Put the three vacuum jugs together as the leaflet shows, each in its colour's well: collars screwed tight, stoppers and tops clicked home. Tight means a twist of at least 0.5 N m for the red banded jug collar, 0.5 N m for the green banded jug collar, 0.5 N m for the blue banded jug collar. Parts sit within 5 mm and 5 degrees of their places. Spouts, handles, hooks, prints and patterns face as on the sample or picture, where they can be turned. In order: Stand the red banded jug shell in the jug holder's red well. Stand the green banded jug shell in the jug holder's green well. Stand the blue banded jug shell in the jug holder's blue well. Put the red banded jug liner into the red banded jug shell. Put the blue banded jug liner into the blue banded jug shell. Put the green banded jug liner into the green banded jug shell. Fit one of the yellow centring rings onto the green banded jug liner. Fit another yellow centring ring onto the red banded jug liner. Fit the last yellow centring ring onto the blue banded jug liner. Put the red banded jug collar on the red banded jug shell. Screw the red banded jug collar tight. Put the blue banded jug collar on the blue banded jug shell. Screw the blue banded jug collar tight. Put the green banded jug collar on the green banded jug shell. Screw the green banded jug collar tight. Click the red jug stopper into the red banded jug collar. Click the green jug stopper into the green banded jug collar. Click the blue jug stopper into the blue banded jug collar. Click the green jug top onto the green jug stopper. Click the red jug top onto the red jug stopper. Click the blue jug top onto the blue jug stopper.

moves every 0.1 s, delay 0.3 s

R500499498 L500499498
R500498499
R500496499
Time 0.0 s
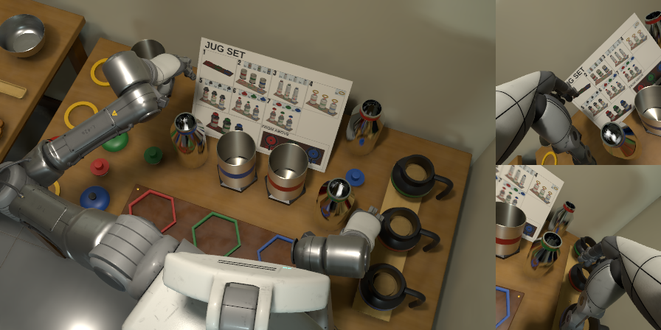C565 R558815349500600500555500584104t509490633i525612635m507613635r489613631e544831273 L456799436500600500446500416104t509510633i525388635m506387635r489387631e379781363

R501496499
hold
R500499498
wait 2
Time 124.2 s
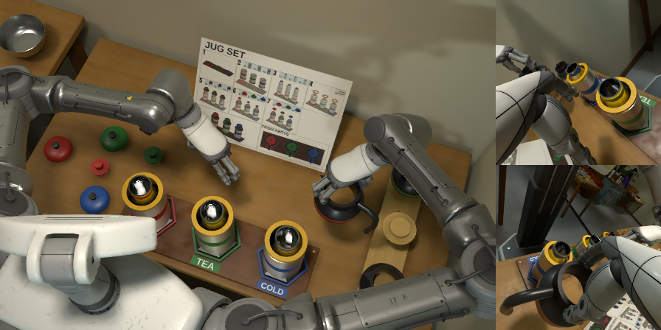C565 R548802374501600500402501481074t511507634i526597636m507598635r489546560e594723304 L473813399503600502423501564104t509510633i525387635m507387635r489456571e367768415

R438482505501512501500t502542492 L455496541
R438486505501512501500t502542492 L453496542
R439491505501511501500t502542492 L453495543500500502500
R441494505501511501500t502542492e485491533 L453495542
R439497505500512501500t502542492 L455495541
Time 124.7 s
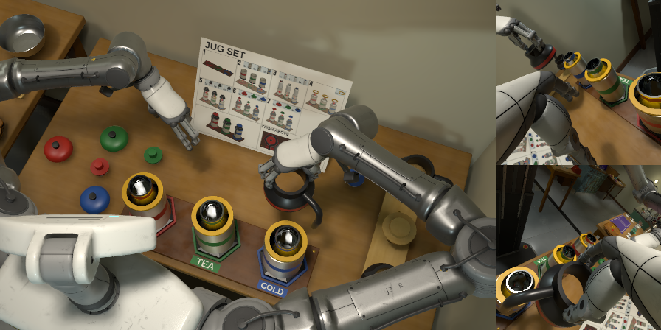C565 R518793377501600499400501502074t511507634i526597636m507598635r489546560e591717312 L449811422503600501423502564104t509510633i525387635m507387635r489456571e348758410

R436498505501512501500t502542492 L456496540
R435499505501512501500t502542492 L456496540
R436500505501512501500t502542492 L455496541
R438503504501512501500t502542492 L455495541500499502500
R442507504501511501500t502542492 L457496538e506492506
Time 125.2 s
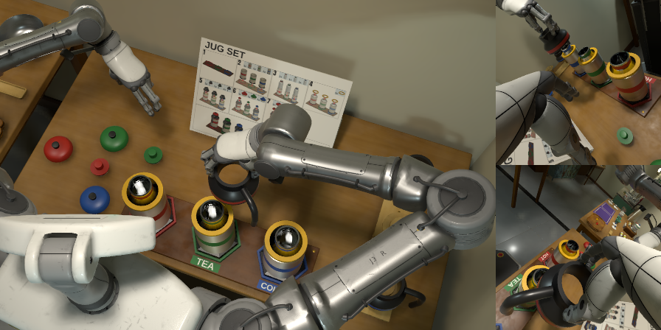C565 R486791381502600499403502523074t511507634i526597636m507598635r489546560e580713332 L425809444502600500423501564104t509510633i525387635m507387635r489456571e340752407

R444513504501511501500t502542492 L465496532
R444519504501511501500t502542492 L473496525
R445525504502511501500t502542492 L482498516
R449529504502510501500t502542492 L489498510
R458526502501508501500t502542492 L495498504
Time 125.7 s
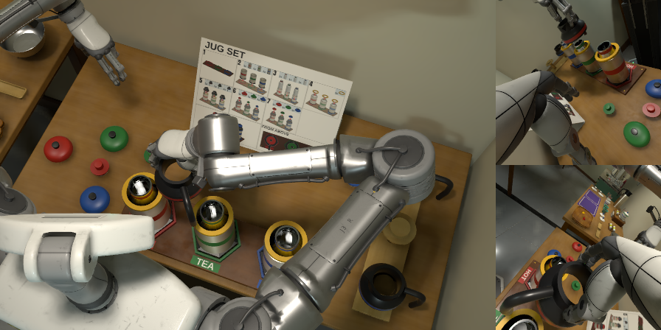C565 R455797384502600498409502542074t511507634i526597636m507598635r489546560e563730355 L404807463502600500423501564104t509510633i525387635m507387635r489456571e341749408

R467521501501506501500t502542492
R477515500501504501500t502542492
R485510500501503501500t502542492 L501499497
R493504499t502542492
Rt502542492m500477497
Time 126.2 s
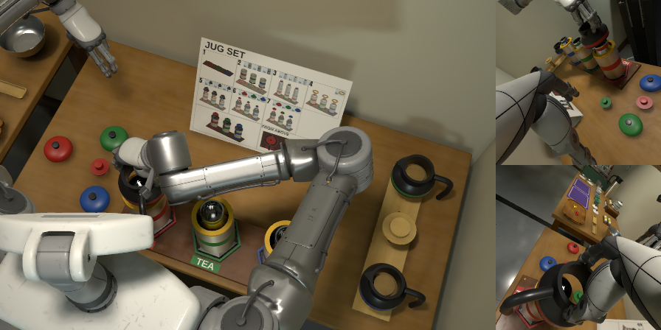C565 R435809385501600499416502554074t511507634i526597636m507598635r489546560e544750365 L401807466501600500423500564104t509510633i525387635m507387635r489456571e342749409

Rt502542492
Rt502542492
Rt502542492
R500499499t502542492
R501499499t502542492 L501498498
R502500498t502542492 L502498498
Rt502542492
R501499498t502542492
